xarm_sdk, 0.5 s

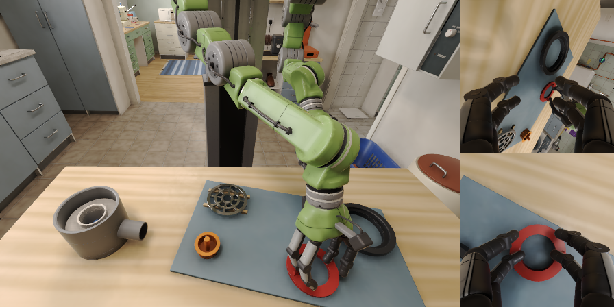R 716 41 45, 38 6 -92, 16 -99 0, 53, tips 18 -34 147, 18 34 147, -18 28 146, -18 -28 145. L 482 146 102, 73 1 -69, 66 26 70, 52, tips 19 34 146, 18 -34 146, -18 -35 146, -18 34 146. Base. Camera 866 -178 468, -78 14 -61, 16 99 3
right.set_servo_cartesian([716.2, 41.0, 45.4, -179.9, -22.9, 9.4])
right.set_gripper_position(354)
right.move_thumb(18.4, -34.4, 146.5)
right.move_index(18.4, 34.2, 146.6)
right.move_middle(-18.4, 28.4, 145.5)
right.move_ring(-18.4, -28.2, 145.3)
left.set_servo_cartesian([481.8, 146.3, 102.2, 134.3, 10.7, 100.8])
left.set_gripper_position(352)
left.move_thumb(18.7, 33.7, 146.0)
left.move_index(18.4, -34.5, 146.1)
left.move_middle(-18.4, -34.8, 146.4)
left.move_ring(-18.4, 34.2, 146.2)
base.move(0.0, 0.0, 0.0)

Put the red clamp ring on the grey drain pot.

right.set_servo_cartesian([716.6, 40.8, 84.2, -180.0, -22.9, 9.5])
right.set_gripper_position(357)
right.move_thumb(18.4, -34.7, 146.5)
right.move_index(18.4, 34.2, 146.7)
right.move_middle(-18.4, 47.8, 146.8)
right.move_ring(-18.4, -47.6, 146.6)
left.set_servo_cartesian([482.3, 146.5, 101.9, 134.3, 10.7, 100.8])
left.set_gripper_position(353)
left.move_thumb(18.7, 33.3, 146.0)
left.move_index(18.4, -34.6, 146.1)
left.move_middle(-18.4, -34.7, 146.4)
left.move_ring(-18.4, 35.0, 146.1)
base.move(-0.1, 0.0, 0.0)
